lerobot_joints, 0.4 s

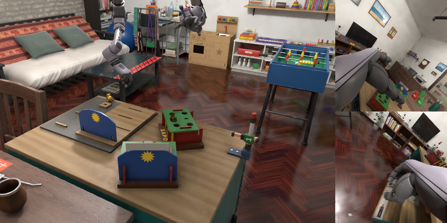R joints -34 0 98 42 -53 -85, 148 -172 790, 0 0 -100, 46 89 0, 30, tips 15 24 125, 22 69 125, 5 69 125, -11 40 66, -27 38 59. L joints -28 15 138 155 25 -69, 430 185 1212, 83 -52 -18, -55 -81 -21, 96, tips 15 12 123, 26 -105 124, 5 -106 125, -16 -106 122, -40 -102 103. Torso joints 664. Base. Camera 1804 64 1443, -89 2 -46, 2 100 2
{"right_j1.pos": -34.5, "right_j2.pos": 0.2, "right_j3.pos": 98.4, "right_j4.pos": 42.3, "right_j5.pos": -53.2, "right_j6.pos": -85.0, "right_grip.pos": 31, "right_thumb_x.pos": 15.0, "right_thumb_y.pos": 24.1, "right_thumb_z.pos": 124.5, "right_index_x.pos": 22.5, "right_index_y.pos": 69.4, "right_index_z.pos": 125.2, "right_middle_x.pos": 5.0, "right_middle_y.pos": 69.2, "right_middle_z.pos": 125.4, "right_ring_x.pos": -11.3, "right_ring_y.pos": 40.4, "right_ring_z.pos": 65.8, "right_little_x.pos": -27.1, "right_little_y.pos": 37.7, "right_little_z.pos": 59.3, "left_j1.pos": -28.0, "left_j2.pos": 14.8, "left_j3.pos": 138.2, "left_j4.pos": 154.7, "left_j5.pos": 25.2, "left_j6.pos": -69.4, "left_grip.pos": 100, "left_thumb_x.pos": 15.0, "left_thumb_y.pos": 12.0, "left_thumb_z.pos": 123.1, "left_index_x.pos": 25.9, "left_index_y.pos": -105.4, "left_index_z.pos": 124.4, "left_middle_x.pos": 5.0, "left_middle_y.pos": -106.2, "left_middle_z.pos": 125.3, "left_ring_x.pos": -16.1, "left_ring_y.pos": -106.4, "left_ring_z.pos": 121.7, "left_little_x.pos": -39.7, "left_little_y.pos": -102.0, "left_little_z.pos": 103.2, "t1.pos": 663.5, "forward.pos": 0.0, "left.pos": 0.0, "turn_left.pos": 0.0}

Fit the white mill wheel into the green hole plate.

{"right_j1.pos": -34.4, "right_j2.pos": 0.1, "right_j3.pos": 98.4, "right_j4.pos": 42.3, "right_j5.pos": -53.2, "right_j6.pos": -85.1, "right_grip.pos": 31, "right_thumb_x.pos": 15.1, "right_thumb_y.pos": 23.8, "right_thumb_z.pos": 124.5, "right_index_x.pos": 22.4, "right_index_y.pos": 69.4, "right_index_z.pos": 125.2, "right_middle_x.pos": 5.0, "right_middle_y.pos": 69.3, "right_middle_z.pos": 125.4, "right_ring_x.pos": -11.5, "right_ring_y.pos": 40.0, "right_ring_z.pos": 65.3, "right_little_x.pos": -27.1, "right_little_y.pos": 37.7, "right_little_z.pos": 59.4, "left_j1.pos": -27.9, "left_j2.pos": 14.9, "left_j3.pos": 138.1, "left_j4.pos": 154.5, "left_j5.pos": 25.3, "left_j6.pos": -69.2, "left_grip.pos": 100, "left_thumb_x.pos": 15.0, "left_thumb_y.pos": 11.9, "left_thumb_z.pos": 123.1, "left_index_x.pos": 25.9, "left_index_y.pos": -105.4, "left_index_z.pos": 124.4, "left_middle_x.pos": 5.0, "left_middle_y.pos": -106.2, "left_middle_z.pos": 125.3, "left_ring_x.pos": -16.1, "left_ring_y.pos": -106.4, "left_ring_z.pos": 121.7, "left_little_x.pos": -39.7, "left_little_y.pos": -102.0, "left_little_z.pos": 103.2, "t1.pos": 663.5, "forward.pos": -46.5, "left.pos": -71.5, "turn_left.pos": 4.6}
